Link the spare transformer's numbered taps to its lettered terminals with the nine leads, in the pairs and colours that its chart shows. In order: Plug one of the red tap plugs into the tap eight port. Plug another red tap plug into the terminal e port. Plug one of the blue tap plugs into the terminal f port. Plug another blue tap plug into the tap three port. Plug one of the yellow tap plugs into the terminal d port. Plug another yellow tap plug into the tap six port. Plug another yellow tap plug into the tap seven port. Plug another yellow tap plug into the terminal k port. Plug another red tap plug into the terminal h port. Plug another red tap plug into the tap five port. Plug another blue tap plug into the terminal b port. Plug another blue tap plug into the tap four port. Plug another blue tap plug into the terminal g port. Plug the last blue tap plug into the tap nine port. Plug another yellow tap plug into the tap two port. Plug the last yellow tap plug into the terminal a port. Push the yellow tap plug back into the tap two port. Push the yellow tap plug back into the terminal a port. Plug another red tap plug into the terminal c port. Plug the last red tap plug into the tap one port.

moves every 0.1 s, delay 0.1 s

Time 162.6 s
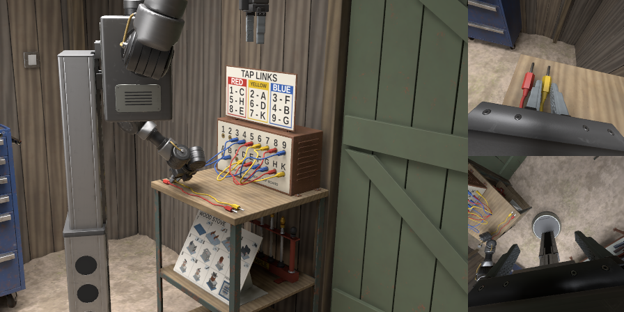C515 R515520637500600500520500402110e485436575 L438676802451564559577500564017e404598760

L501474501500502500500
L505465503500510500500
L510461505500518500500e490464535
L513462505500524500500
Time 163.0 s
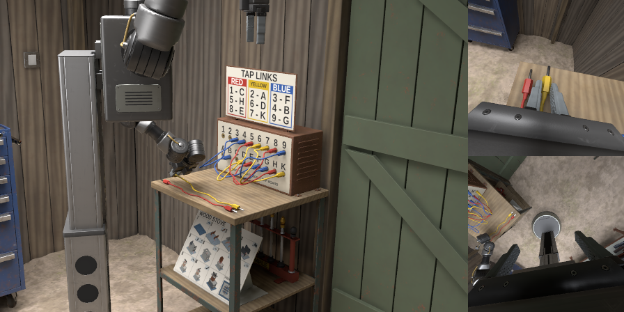C515 R516520637500600500520500402110e485436575 L439665802457564563582500557017e400588770

L515463506500527500500
L515464505500528500500
L516465505500528500500
L516465505500529500500
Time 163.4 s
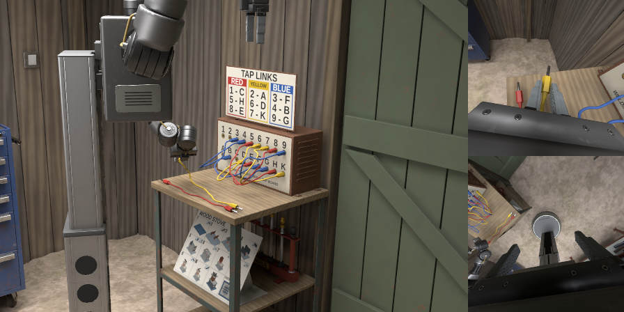C515 R515520637500600500520500402110e485436575 L445650804483564575598500522017e398568784

L517467505500527500500
L516474505500522500500e519447523
L513483503500516500500e519464513
Re500500500 L510487502500513500500e515479508
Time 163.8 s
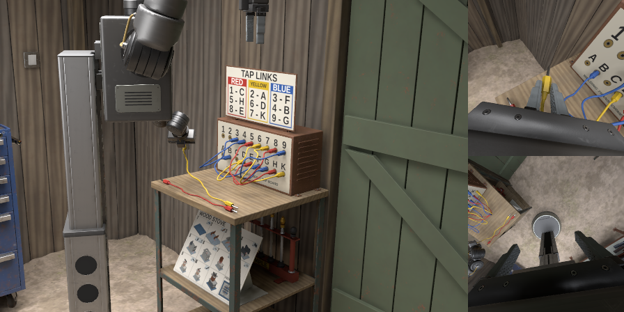C515 R515520637500600500520500402110e485436575 L452638807510564576599500488017e405547794

L510487503500513500500e507485505
L515484506500517500500
L523481509501523500500
L531479509500527500500
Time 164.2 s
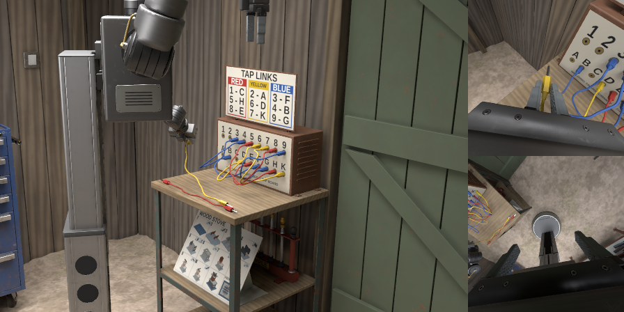C515 R515520637500600500520500402110e485436575 L457632809526564572594500466017e406538796

L535480510500528500500
L538485512500527500500
L540492515500525500500
L537503518499518500500
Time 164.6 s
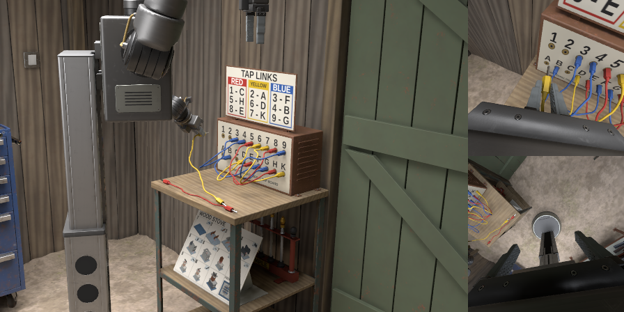C515 R515520637500600500520500402110e485436575 L472625813551564558575500434017e405527797

L532514521499510500500
L526521520
L521522518
L513515512
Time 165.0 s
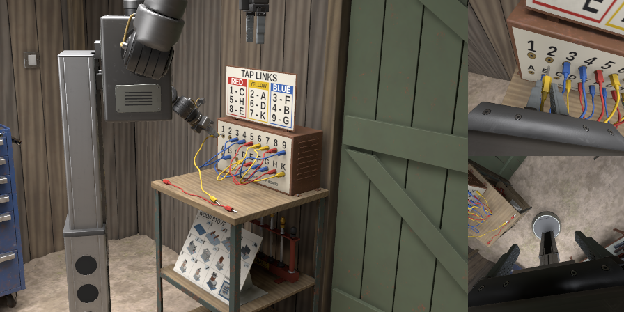C515 R515520637500600500520500402110e485436575 L484631821558564550565500424017e408535797

L506507505
hold
hold
hold
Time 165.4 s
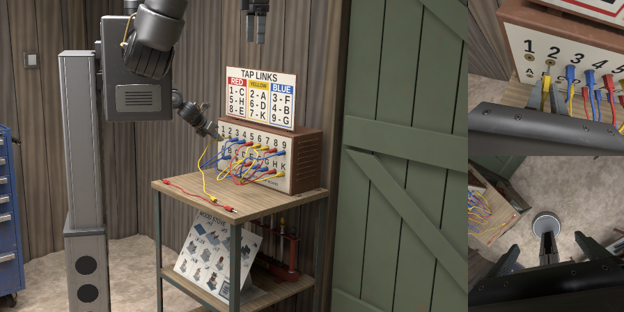C515 R516520637500600500520500402110e485436575 L487634823558564550566500424017e409537797

hold
hold
L502500501501501500500
L504500502501502500500
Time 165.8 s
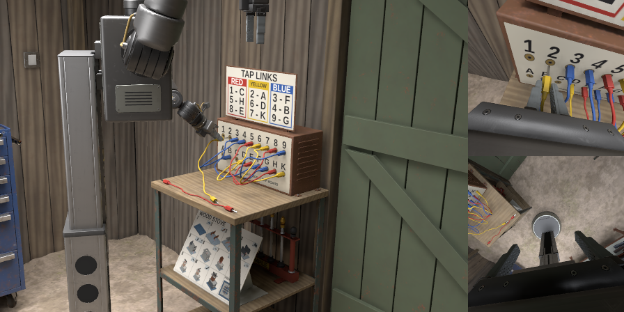C515 R516520637500600500520500402110e485436575 L487634823558564550565500424017e409537797

L506500504
L508500506
L511499509
L513499510
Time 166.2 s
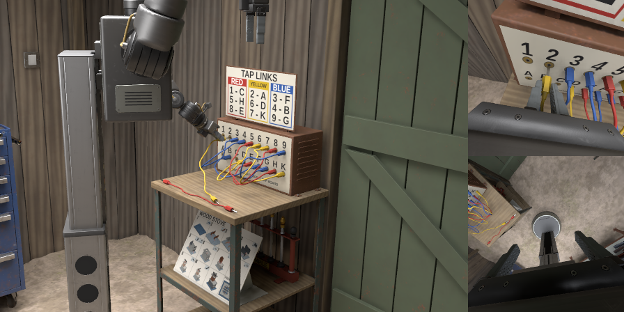C515 R515520637500600500520500402110e485436575 L490634825559564550564500423017e410539796

L514500511
L514500512501500499500
L515499513
L518498516
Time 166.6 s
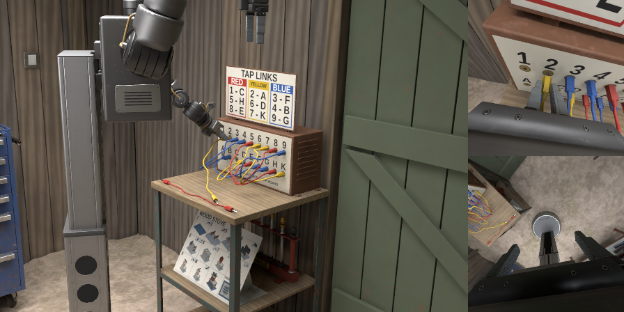C515 R515520636500600500521500402110e485436575 L493634828559564549564501423017e411541796

L516499514
L512499509
L511499509502500497500
R503501502
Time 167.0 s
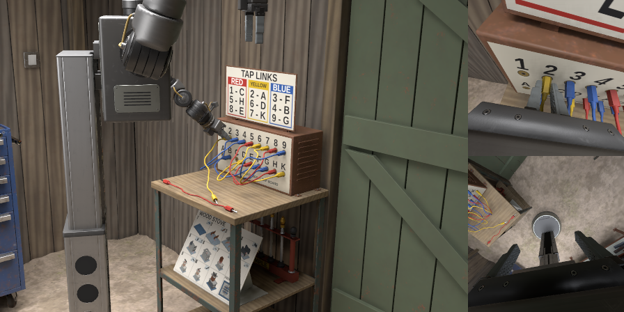C515 R514519636500600500521500402110e485436575 L495634830558565549564501423017e412542796

hold
hold
L513499510
R504501504 L513499512
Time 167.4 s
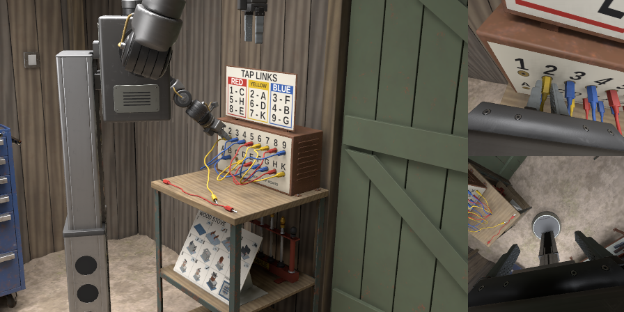C515 R514519636500600500521500402110e485436575 L495634830558564550564501423017e412542796

L514499512
L513499511
L507499506501500498500
L500499500501500498510
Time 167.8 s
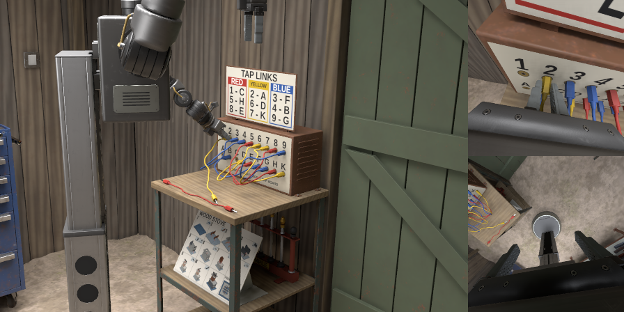C515 R514519636500600500520500402110e485436575 L495634830558565549564501423017e412542796

L499499499501500499509
L500499498
L498498498
L495497497500500499500
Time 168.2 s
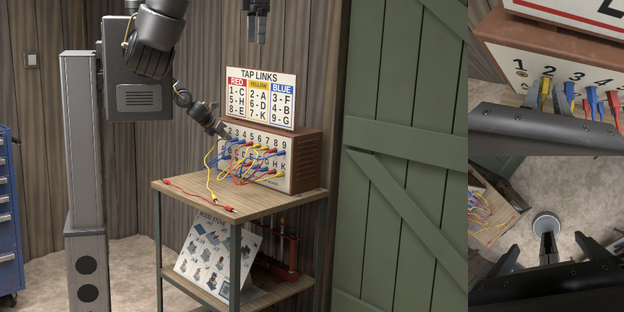C515 R516520637500600500520500402110e485436575 L496634830559564550564501423026e412541796

L488490492
L482481485
L476474477500502501500
L476472469500506502500
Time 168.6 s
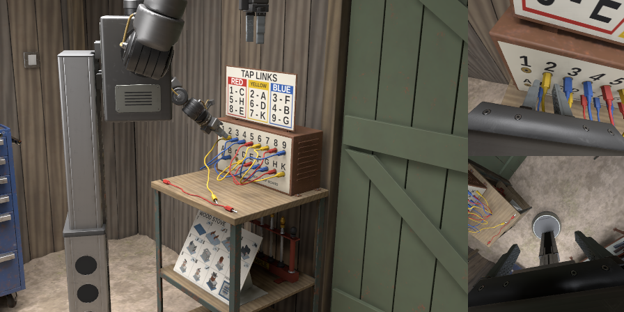C515 R515520637500600500520500402110e485436575 L490629826559564550564500423026e408531797

L483481461500514503500
L492493457499522505500
L501503457499527506500
L505508460499528506503
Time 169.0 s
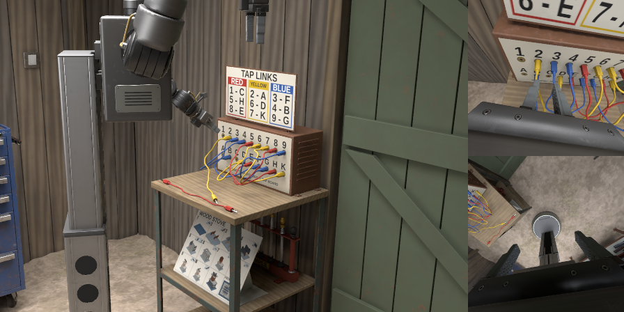C515 R515520636500600500520500402110e485436575 L484623810565567536546503411026e405522797

L506511460499529506500
L505510460499529507500
L505509459499528507500
L505508459498528506500
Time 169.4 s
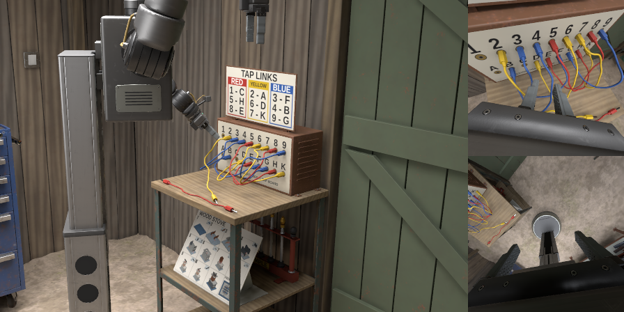C515 R516520637500600500520500402110e485436575 L486627794567574508507505400029e406522797

L504510460498528506500
L503511462499529505500
L503515464498529504500
L501519467497529502500
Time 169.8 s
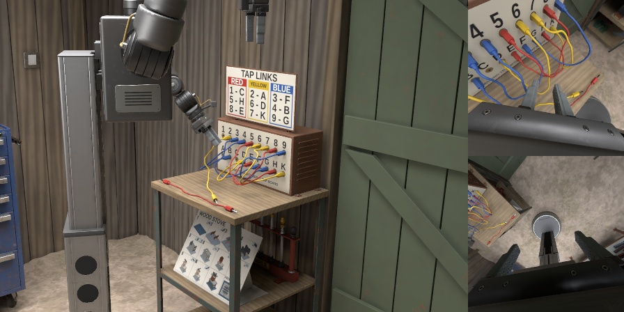C515 R515520637500600500520500402110e485436575 L487631778559578481467502406029e408528797

L500523471496529500500
L498527474495528497500
L497530477494528496500
L496532480494527495500e521540494
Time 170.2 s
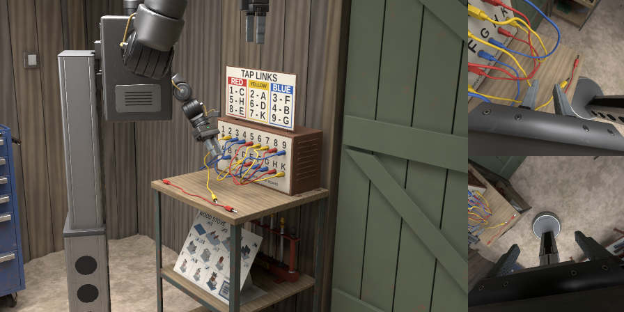C515 R515520637500600500520500402110e485436575 L487641766547576455432498427029e412543796

L496533481494527495500
L496534480494527495500
L496535481494524496500
L498537483495519496500
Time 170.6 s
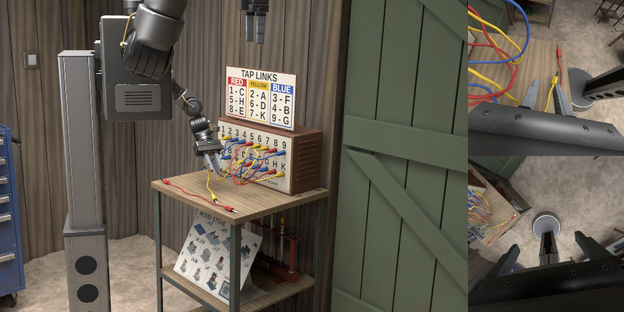C515 R515520637500600500520500402110e485436575 L485655758531568433410499457029e424559792

R500500499 L499535487498510498500e531527487
L500530490500504499500e521518490
L500517496
hold
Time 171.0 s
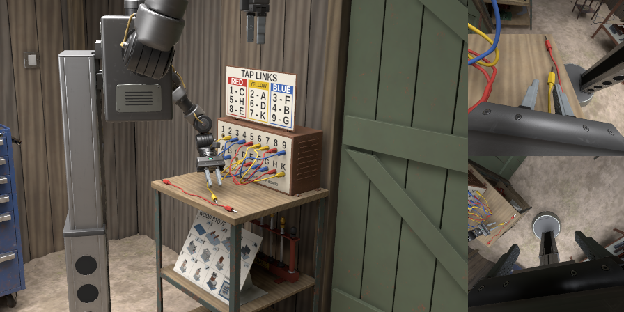C515 R516520637500600500520500402110e485436575 L485668753523564427405500470029e434568787

hold
hold
hold
L496500491500500500497
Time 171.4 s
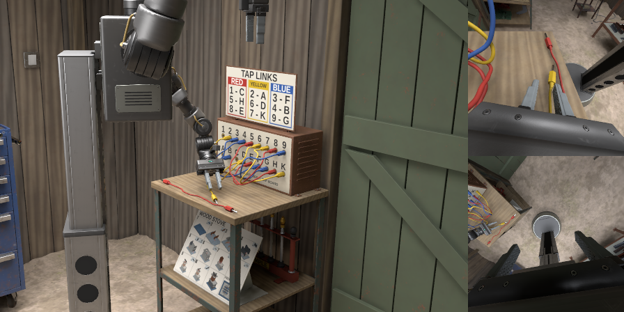C515 R515520637500600500520500402110e485436575 L485669753523565427405500470029e434568787

L493500483499499500500e493496502
L495504480
L501509482
L504515487
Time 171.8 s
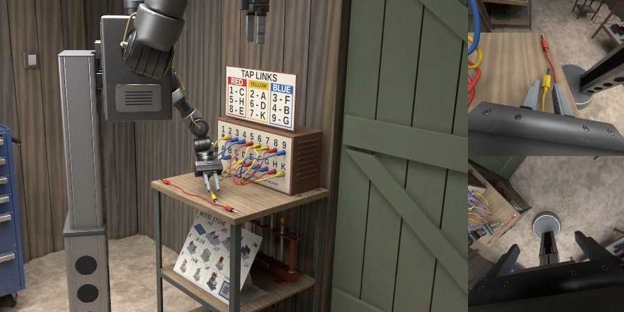C515 R515520637500600500520500402110e485436575 L483670747524564427405500469026e432569787

L503516494
L501511498
L500505499500500500474
hold
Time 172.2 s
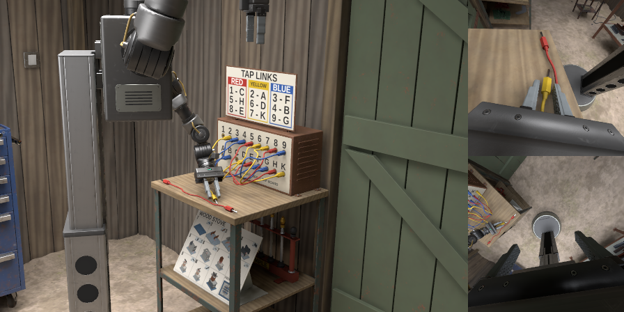C515 R516520637500600500520500402110e485436575 L484675744524564427405500469026e434573784

hold
hold
hold
hold
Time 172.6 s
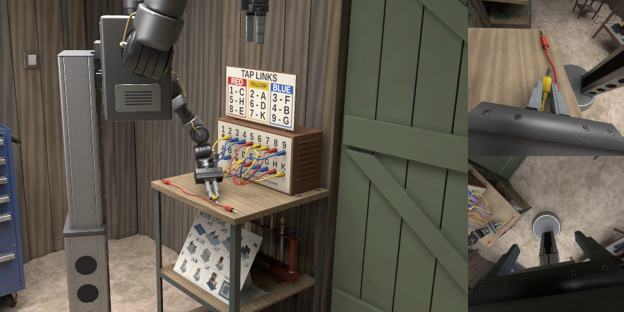C515 R515520637500600500520500402110e485436575 L484675744524564427405500469015e434573784

L500497500
L500486500
L499474502500498500500
L498467508499490499500
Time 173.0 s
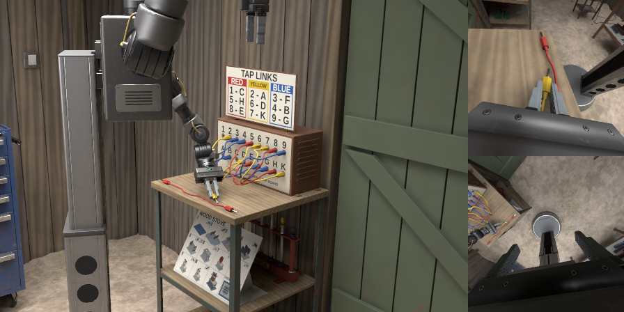C515 R516520637500600500520500402110e485436575 L484672744524564427405500469015e432569787

L497467515498481497500
L497468521497474496500
L496470524497472496500
L496471524497472496500
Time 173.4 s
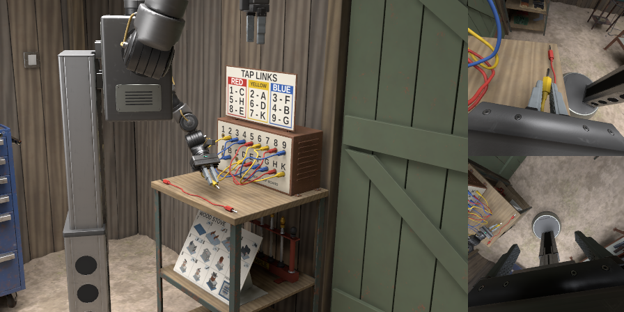C515 R515520637500600500520500402110e485436575 L483659751545562435417502444015e415558792

L497471525497471496500
L498472524497471496500
L497472524497471496500
L496473524497471496500
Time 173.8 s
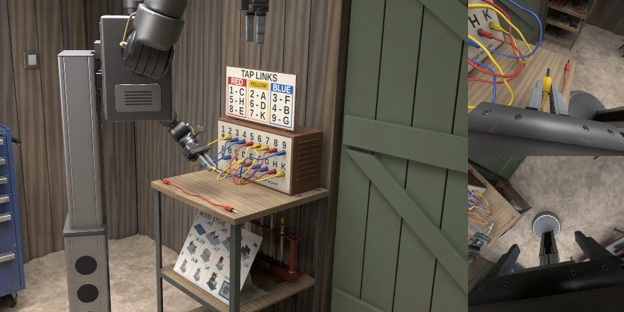C515 R515520637500600500520500402110e485436575 L482647761570557456446502416015e406547794

L495474526498472496500
L493479530498472497500
L490483535498471499500
L488490540498471500500
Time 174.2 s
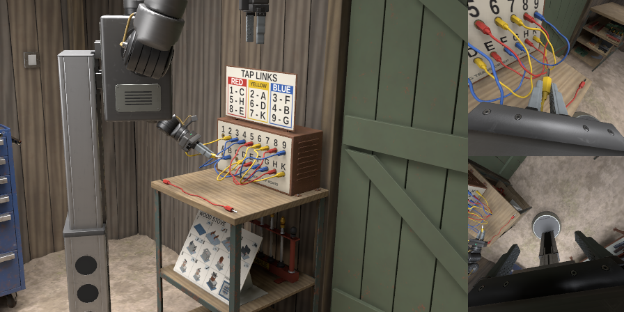C515 R515520637500600500520500402110e485436575 L479637772584553486483500401015e403542795

L485495545499471502500
L483501550499472504500
L480504554498472506500
L480507557498471506500
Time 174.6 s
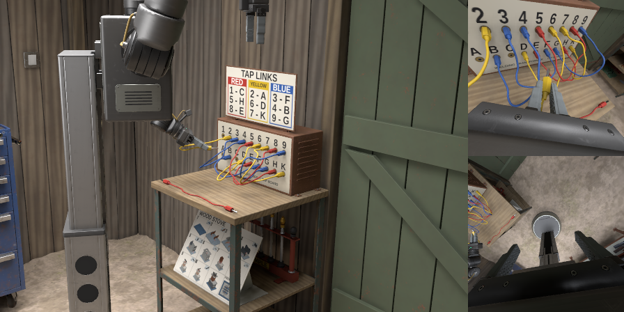C515 R515520637500600500520500402110e485436575 L473636791581556518523498403015e402538795

L480508556499472506500
L485512554499475506500
L493515550499479505500
L506521542499486504500
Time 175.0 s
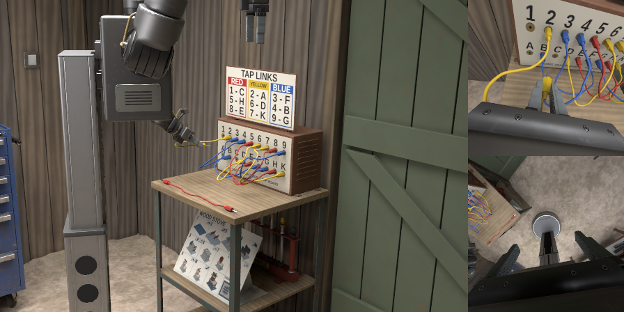C515 R515520637500600500520500402110e485436575 L466639814565562544557499418015e403537796

L516525532500492503500
L522527526
L523527522
L521524519
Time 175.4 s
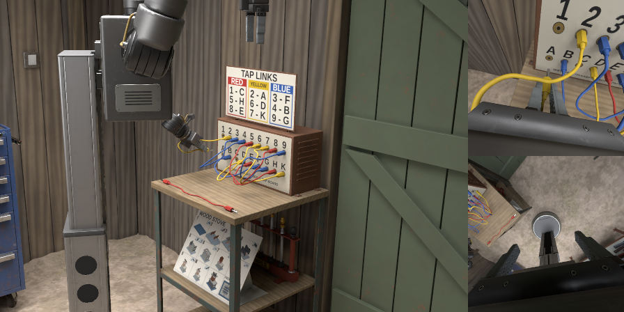C515 R515520637500600500520500402110e485436575 L473650827558564550565500424015e405549793

L518520515
L511511508
L504504502
hold
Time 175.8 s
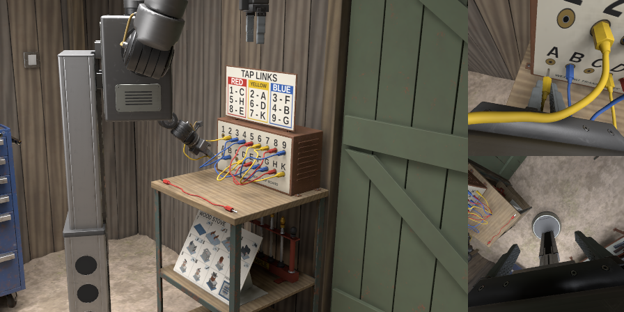C515 R516520637500600500520500402110e485436575 L479657832558564550565500424015e407557791

hold
hold
hold
hold
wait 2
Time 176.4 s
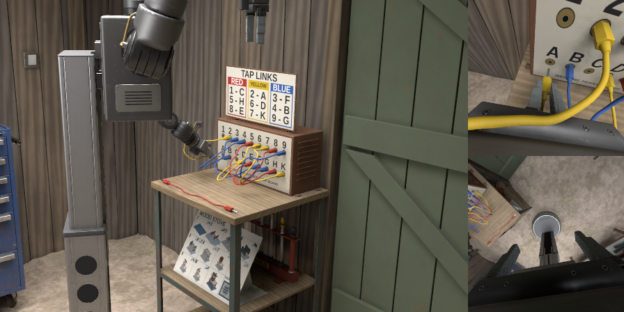C515 R515520637500600500520500402110e485436575 L479657832558564550565500424015e407557791

L499499500
hold
hold
hold
L500500500502500496500
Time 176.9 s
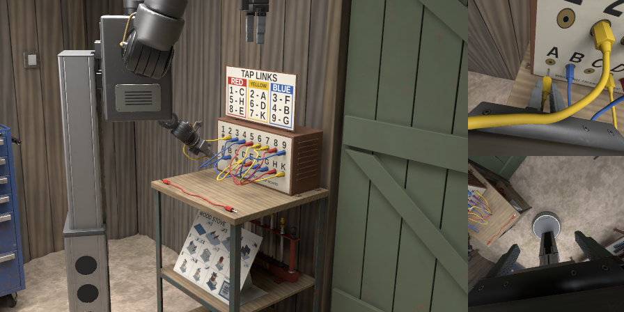C515 R515520637500600500520500402110e485436575 L479657832558564550565501424015e407557791

L500500499505500492500
L499501499507500491500e499520492
L500500500508499492500
L503499502505499494500
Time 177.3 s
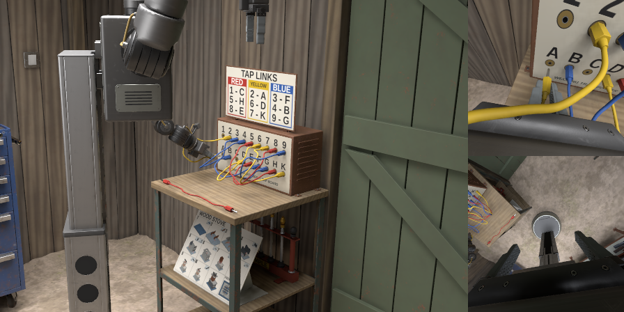C515 R515520637500600500520500402110e485436575 L479657832564553555565500424015e407563789

L505500504
L508499506
L509500507
L511499509
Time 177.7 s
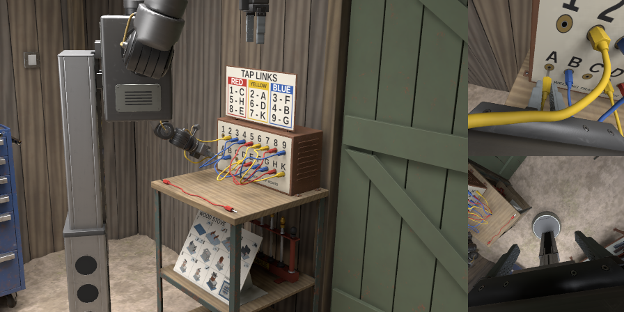C515 R515520637500600500520500402110e485436575 L482657834565551556566499425015e408566788

L512499511
L513499512501500500500
L514499512
L515499514501500499500
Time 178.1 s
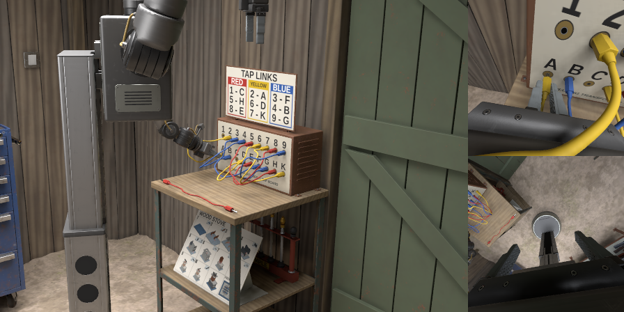C515 R515520636500600500521500402110e485436575 L485657838565551556565500424015e410567787

L518499517501500498500
L518499517
hold
hold
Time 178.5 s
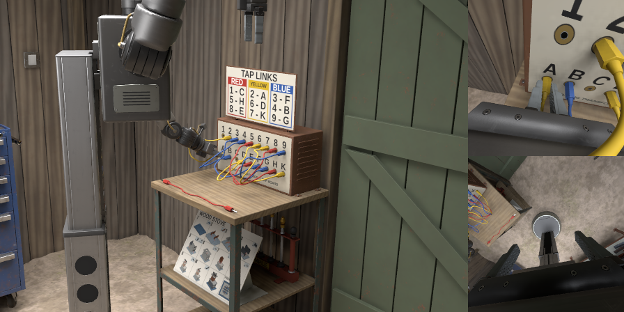C515 R515520636500600500521500402110e485436575 L488657839566551556565499424015e412569787

R503501502
L510498509
L504498504501499499500
L499498500500500500511
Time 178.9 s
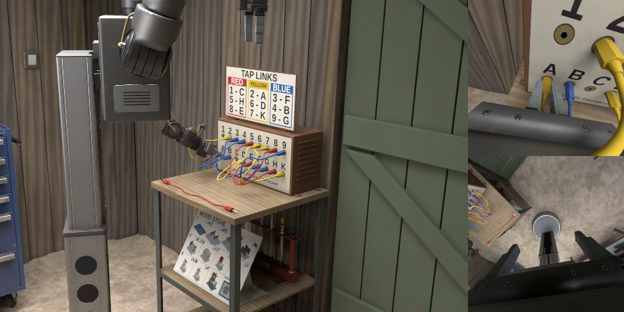C515 R515520636500600500520500402110e485436575 L488657839565551556566500425015e412569787

L497499499500500500500
R500500499
L498499498
hold
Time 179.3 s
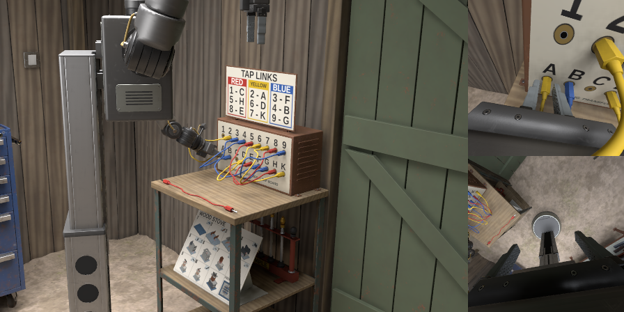C515 R516520636500600500520500402110e485436575 L487657839565551556565500424026e411568787

R500500501 Le504497503
L500501501e509494505
Le511493505
L501499500e511494504
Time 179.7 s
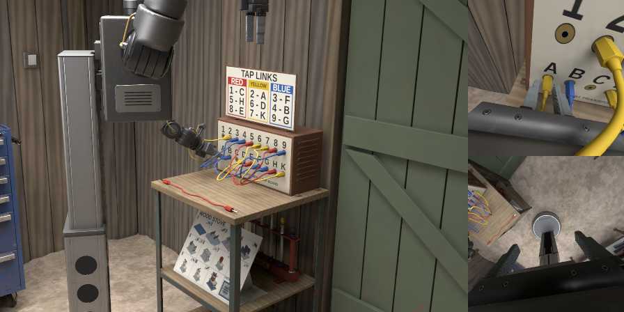C515 R516520637500600500520500402110e485436575 L487657839565551556566499425026e414566788

L501499499e512495504
R499500498 Le510495503
Le510495503
L499500500e510494503
